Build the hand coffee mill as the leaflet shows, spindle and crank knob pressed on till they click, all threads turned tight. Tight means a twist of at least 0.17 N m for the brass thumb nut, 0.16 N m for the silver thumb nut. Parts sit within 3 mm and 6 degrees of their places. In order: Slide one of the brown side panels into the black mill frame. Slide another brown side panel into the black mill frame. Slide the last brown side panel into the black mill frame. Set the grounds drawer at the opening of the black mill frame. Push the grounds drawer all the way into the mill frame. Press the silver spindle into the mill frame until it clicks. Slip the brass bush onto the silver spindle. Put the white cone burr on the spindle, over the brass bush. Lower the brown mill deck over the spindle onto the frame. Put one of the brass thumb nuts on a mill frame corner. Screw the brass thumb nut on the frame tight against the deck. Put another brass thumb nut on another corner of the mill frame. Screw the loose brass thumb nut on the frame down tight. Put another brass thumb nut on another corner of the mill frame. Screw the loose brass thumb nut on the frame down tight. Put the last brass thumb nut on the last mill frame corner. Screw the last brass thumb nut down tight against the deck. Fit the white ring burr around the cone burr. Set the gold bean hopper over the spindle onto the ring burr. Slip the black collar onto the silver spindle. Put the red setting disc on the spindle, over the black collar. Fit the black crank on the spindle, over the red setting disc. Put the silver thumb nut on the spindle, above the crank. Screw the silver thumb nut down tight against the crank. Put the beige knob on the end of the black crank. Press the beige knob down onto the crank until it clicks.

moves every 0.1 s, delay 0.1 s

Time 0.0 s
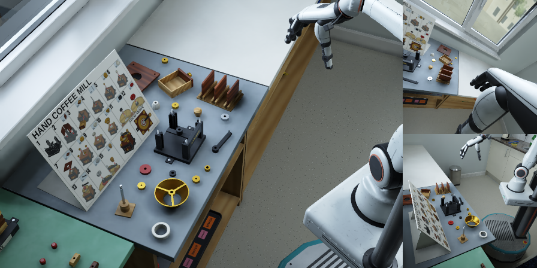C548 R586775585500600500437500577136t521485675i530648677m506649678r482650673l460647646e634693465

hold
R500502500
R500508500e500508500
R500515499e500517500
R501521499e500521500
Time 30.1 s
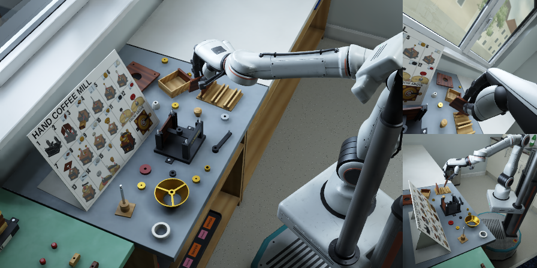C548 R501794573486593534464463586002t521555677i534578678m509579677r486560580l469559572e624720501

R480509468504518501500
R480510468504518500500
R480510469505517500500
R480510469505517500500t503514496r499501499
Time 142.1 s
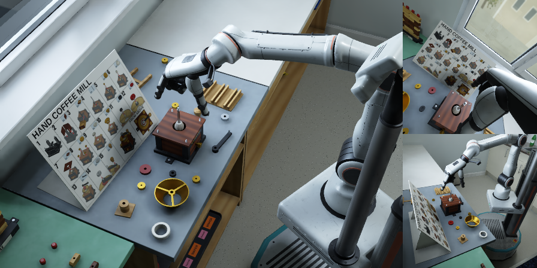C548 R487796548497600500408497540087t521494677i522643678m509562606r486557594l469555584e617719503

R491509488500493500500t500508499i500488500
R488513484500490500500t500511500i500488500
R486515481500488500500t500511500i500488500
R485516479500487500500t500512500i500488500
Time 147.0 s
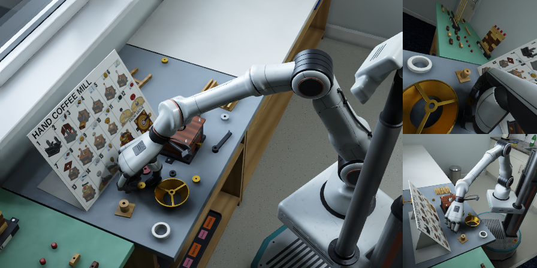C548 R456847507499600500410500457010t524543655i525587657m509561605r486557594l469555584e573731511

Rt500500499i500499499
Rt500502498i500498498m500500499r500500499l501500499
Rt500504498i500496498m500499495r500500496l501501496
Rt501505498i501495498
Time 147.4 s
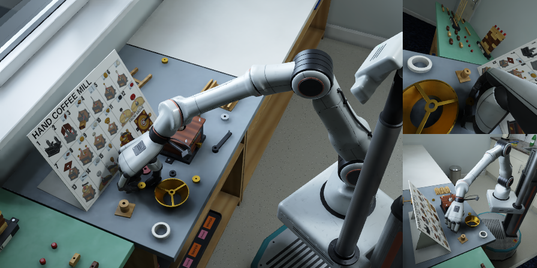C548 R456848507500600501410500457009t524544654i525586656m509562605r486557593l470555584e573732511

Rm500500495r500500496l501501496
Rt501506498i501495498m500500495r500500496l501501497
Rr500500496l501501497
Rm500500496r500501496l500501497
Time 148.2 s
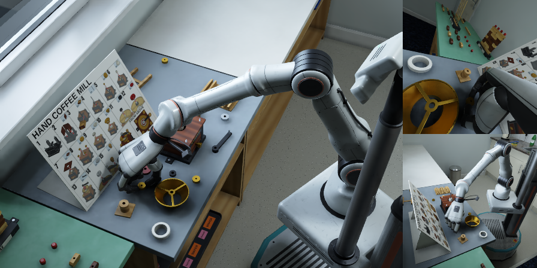C548 R457847507500600501410500457007t525545654i526585656m509561593r486558583l470558575e573731511

R504478510499506500500
R507471517499511500500i501494498m500502498r500502498l500501499
R510464523500515500500
R511460526500517500500
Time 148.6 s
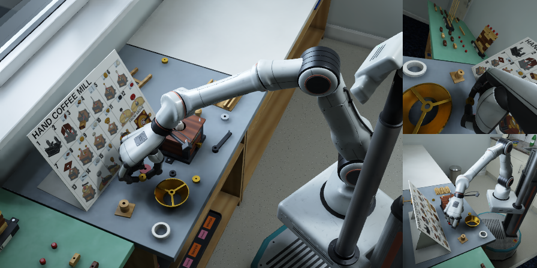C548 R458837513499600500405499468008t525545654i526585656m509564590r486560580l469560573e581727510

R511461528500519500500
R511466529501519500500
R510473529501519500500
R510479529501519500500
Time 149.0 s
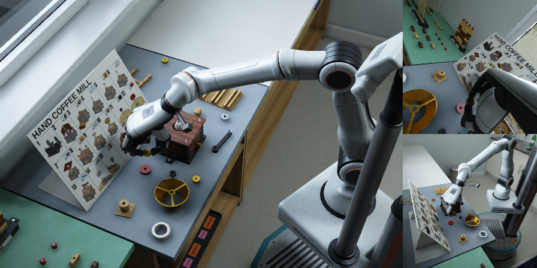C548 R462822525498600499400498496008t525545654i526585656m509564589r486560579l469560572e592723509

R511487528501518500500
R511493528501519500500
R511498527501518500500
R509499524501516500500
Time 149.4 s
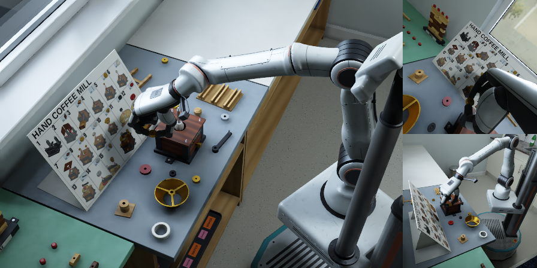C548 R467817538498600499403498525008t525545654i526585656m509564589r486560579l469560572e597722509

R507500518501512500500
R505503512502508500500
R503504506
R502504501501501499500
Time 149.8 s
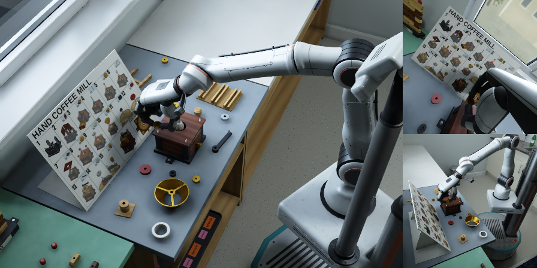C548 R469818545497600501409497540008t525545654i526585656m509564589r486560579l469560572e597722509

R501502500
hold
hold
hold
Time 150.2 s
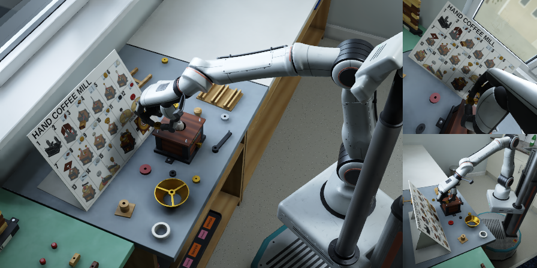C548 R469819545498600501409498541008t525545654i526585656m509564589r486560579l469560572e596722509

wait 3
R502503500500500501500
R502507500
R501507500500500501500
R500505501
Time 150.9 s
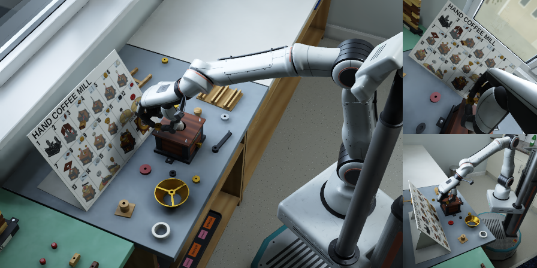C548 R469821545497600501409497541008t525545654i526585656m509564589r486560579l469560572e596722509

R500504502
R500503502
hold
R502500499
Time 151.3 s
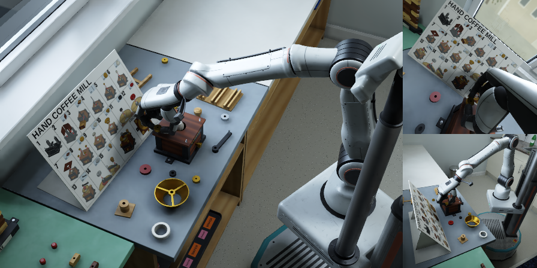C548 R468823546497600501409497541008t525545654i526585656m509564589r486560579l469560572e595722509

R502500499
hold
hold
R501500500t501511497i502489495m500499502r500500501l501499501
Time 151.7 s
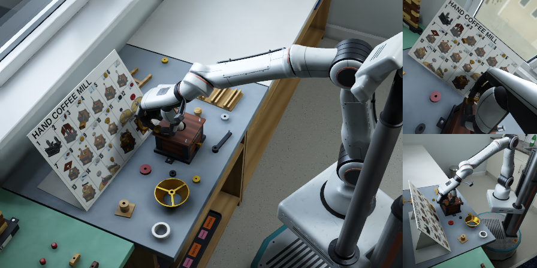C548 R469824545497600501409497541008t525545654i526585656m509564589r486560579l469560572e595722509

R501501500t501511496
R501501500t500503499i500496499m500500501l500500501
R501500500t500499500i500501500m500501498r500500499l500501499
Rt500498500i500502500
Rt500498500i500502500
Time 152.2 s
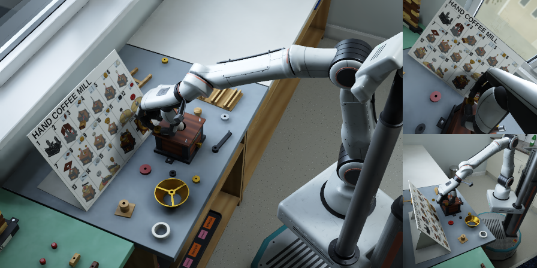C548 R468824545497600501409497541010t525544654i525586657m509564589r486560580l469560573e595722509

Rt500497500i500502500
Rt500496500i499504500
Rt500498500i499504500m500499502r500500501l500499501
Rm500499508r500498506l500500504
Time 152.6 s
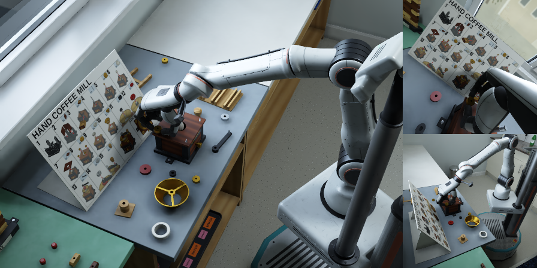C548 R469824545497600501409497541015t525540654i525590657m509564589r486560580l469560572e595722509

Rt500501500i500502500m500497511r500498505l500498505
Rm500498510r500498509l501497508
R502497499500500499500m500500508l501498505
R502496500499500497500r499500506
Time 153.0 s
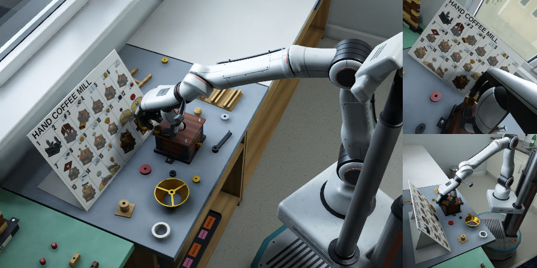C548 R469824545497600501409497541014t525541654i525592657m509561601r486557588l469557580e595722509

R500497508r499500503l500500502
R498499515m500500501r500500503
R497499507m500500501l501500502
R496499495l501499501
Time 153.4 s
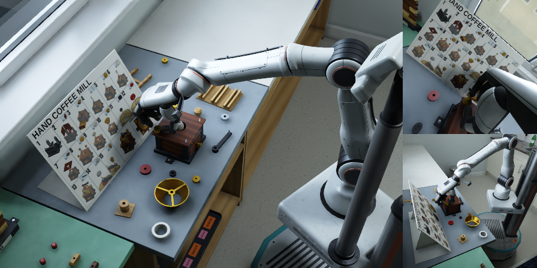C548 R468824549500600500409500541016t525540655i525592657m509562605r486557593l469557583e593723510

R494498488t500502500l501499501
R493499487t502503500l500499501
R490499489t502505500
R492499491
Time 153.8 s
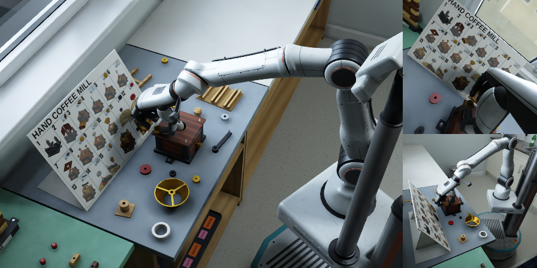C548 R466824544500600501409500540019t523537655i525592657m509562605r486557594l469556584e591723510

R507499491t502507499
R521499491t501505498
R521498498t500501499
R512499507t500498500
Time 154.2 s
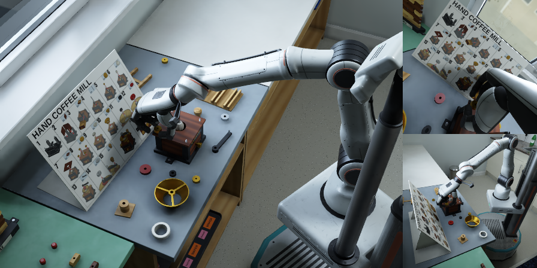C548 R470824541500600501409499541012t525544654i525592657m509562605r486557594l469555584e596722508

R507500512t499497501
R509500513
R512500512i500495499
R511500509i500494498
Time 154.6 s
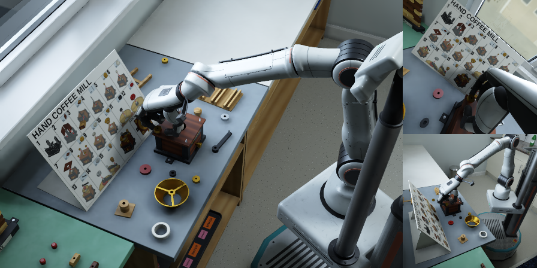C548 R472823546500600501408499540017t524541655i524597658m509562605r486557594l469555584e598722509

R496500509i500493498
R481500509
R481500501i500498499
R490499492i500501500
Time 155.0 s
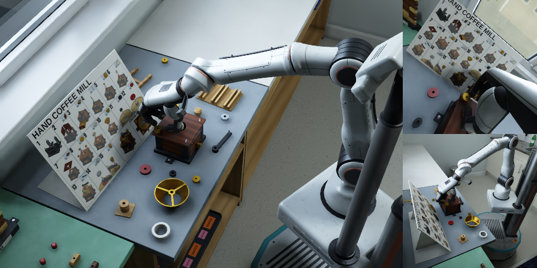C548 R469824549500600500409500541014t524541655i525590656m509562605r486557594l469555584e593723511

R495498488t501501499
R494499487i500502501
R491499488t503504498
R492498491t503506498
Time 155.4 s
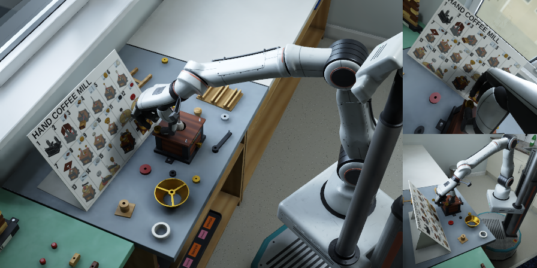C548 R466824544500600500409500540018t523537655i525592656m509562605r486557594l469555584e591723510

R507498492
R522499492t501505499
R521499499t500500501
R511499507t499498501
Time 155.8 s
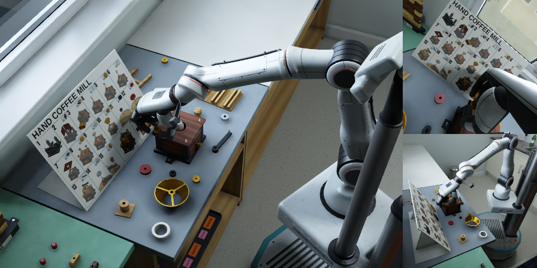C548 R470824541500600501409499541013t525543654i525592657m509562605r486557594l469555584e596722508

R507500512
R509500513i499497499
R512500511
R511500509i500494498
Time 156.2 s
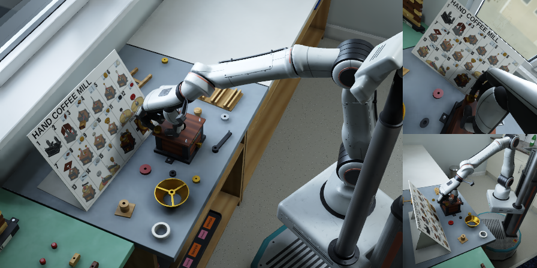C548 R472824546500600501408499540017t525541655i524596658m509562605r486557594l469555584e598722509

R496500509i501493498
R481500509i501494498
R481500502i500498499
R491499493i500501500
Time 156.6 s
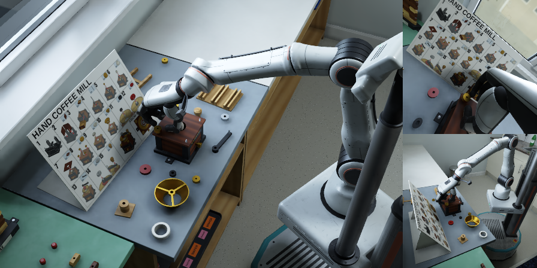C548 R468824549500600500409500541014t524541655i525590656m509562605r486557594l469555584e592723511

R495498488i500502501
R493498487
R490499489t503504499
R492499491t503506499
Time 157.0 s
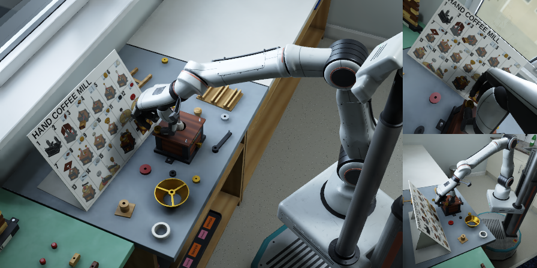C548 R466824544500600500409500540019t523537656i525592657m509562605r486557594l469555584e591724510

R507499491
R522498491t501505499
R519498494t499500500
R507499498t499498500
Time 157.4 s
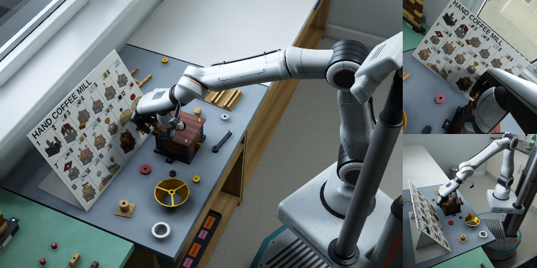C548 R469824541500600501409499541012t526543654i525592657m509562605r486557594l469555584e596722508

hold
hold
hold
hold
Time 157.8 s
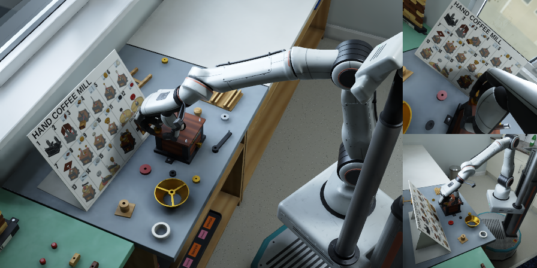C548 R470824540500600501409500541015t525541654i525592657m509562605r486557594l469555584e596722508

R504499505
R506499510499501500500
R507498513
R510499513i499498499
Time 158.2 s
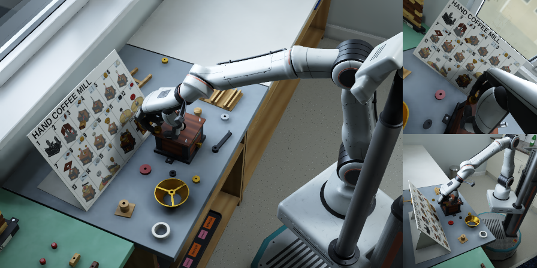C548 R471824543500600500409500541016t525541654i525596658m509562605r486557594l469555584e596722509

R513500511500500500500i500496498
R511500508i500494498
R496500509i501494498
R481500509i501494498
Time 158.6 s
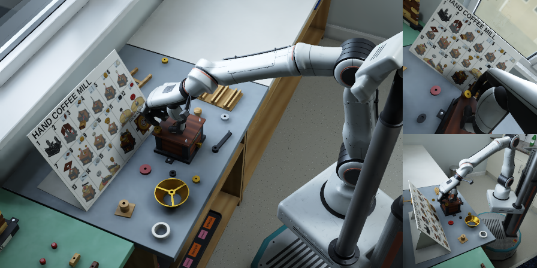C548 R473824548500600500409500541015t525541654i524592656m509562605r486557594l469555584e597722510

R482500501i500498500
R490499492i500501501
R495498488
R494499487
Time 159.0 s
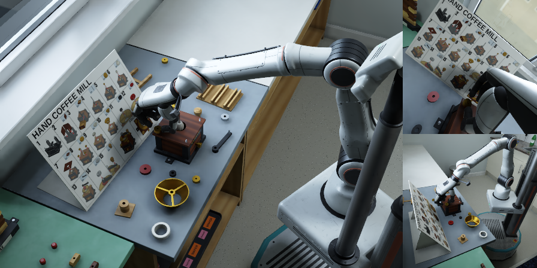C548 R467824546500600500409501541018t522537655i525591657m509562605r486557594l469555584e592723510

R491499489t503505499
R492499491
R507498491t502506499
R521498491
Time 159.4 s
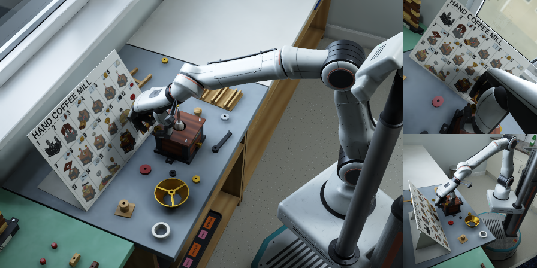C548 R465824542500600500409500541014t525542655i525592657m509562605r486557594l469555584e592723509

R521498499t499500500
R512500508
R508501513t499498500
R510501513
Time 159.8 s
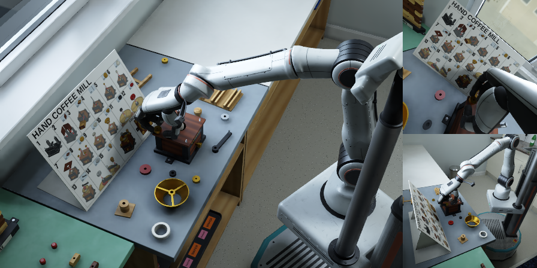C548 R471824543499600500409500541016t525542655i525595658m509562605r486557594l469555584e596722509

R513500511
R511500509i500494498
R496500509
R481500509i501494498
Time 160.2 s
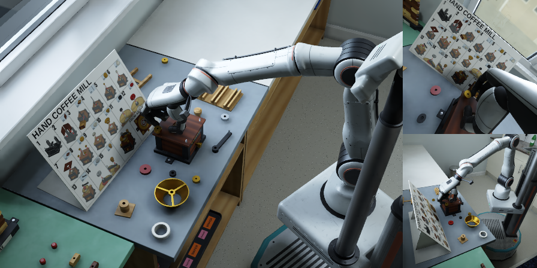C548 R473824548500600500409500541015t525541655i524592656m509562605r486557594l469555584e597722510

R481500501i500499499
R490499492i500501500
R495498488
R494499488i500501501
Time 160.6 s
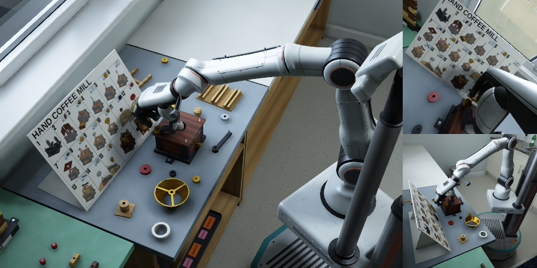C548 R467824546500600500409500541018t522537655i525591656m509562605r486557594l469555584e592723510

R491499489t503505499
R492498491
R507498491t502506499
R521499491t501505499
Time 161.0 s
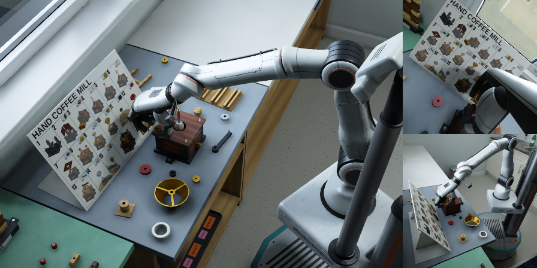C548 R465824542500600500409500541014t525542655i525592657m509562605r486557594l469555584e592723509

R521499499t500501500
R512499508t499498500
R508500512
R510500513
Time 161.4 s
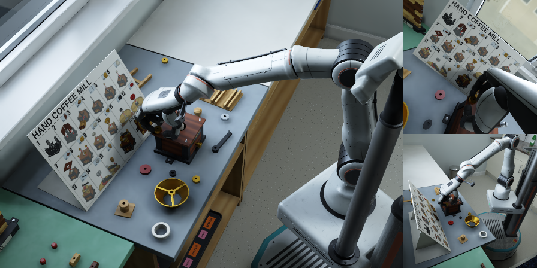C548 R471824543500600500409500541016t525542654i524596658m509562605r486557594l469555584e596722509

R512500512i500496498
R511500509i500494498
R496500509i501493497
R481500509
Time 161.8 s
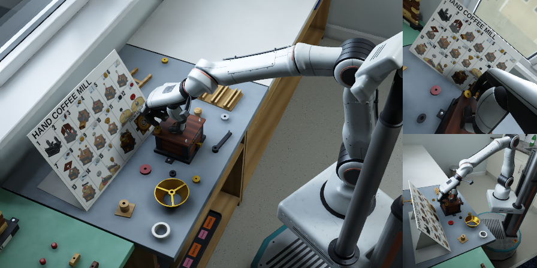C548 R473824548500600500409500541015t525541654i524592656m509562605r486557594l469555584e597722509

R481500501i500498499
R490499492i500501501
R495498488i500502501
R494498488
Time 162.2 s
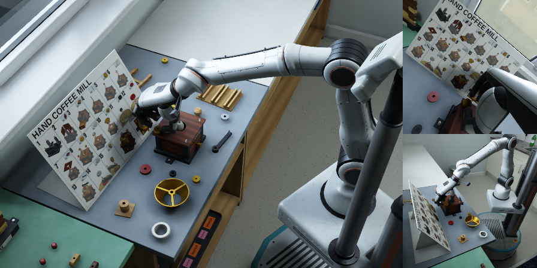C548 R467824546500600500409500541018t522538655i525591656m509562605r486557594l469555584e592723510

R491499489t503504499
R492499491t503506499
R507499491
R521498491t500505499
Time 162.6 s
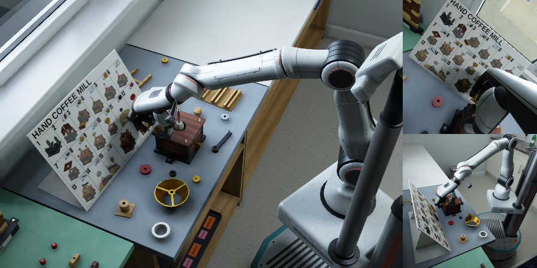C548 R465824542500600500409500541014t526542655i525592656m509562605r486557594l469555584e592723509

R519498494t499500500
Rt499498500
hold
hold
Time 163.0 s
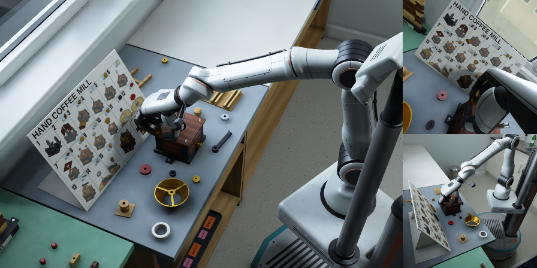C548 R470824540500600500409500541014t525542654i525592656m509562605r486557594l469555584e596722508

R503499505
R506499510
R508499513
R510499513i499498500
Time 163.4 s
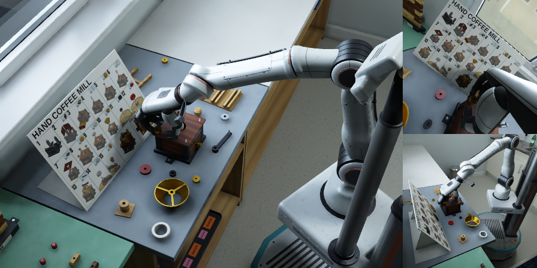C548 R471824543500600500409500541016t525541654i525596657m509562605r486557594l469555584e596722509

R512500511500500500500
R511500509i500494499
R496500509i501493498
R481500509
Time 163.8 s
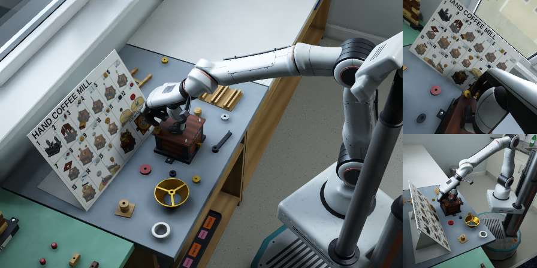C548 R473824548500600500409500541015t525541654i524592657m509562605r486557594l469555584e596722510

R481500501i500499499
R491499492i500501500
R495498487
R494498487i500501501
